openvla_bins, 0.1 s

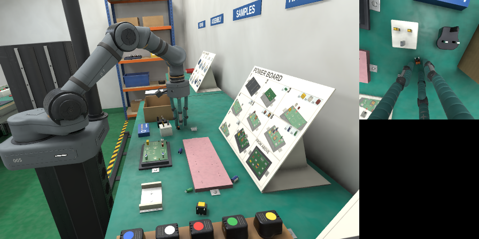R 7 20 979, 8 93 37, -88 -11 46, 31. Base. Camera 396, -7 -93 -36

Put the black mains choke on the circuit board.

128 128 128 128 128 128 36 128 128 128
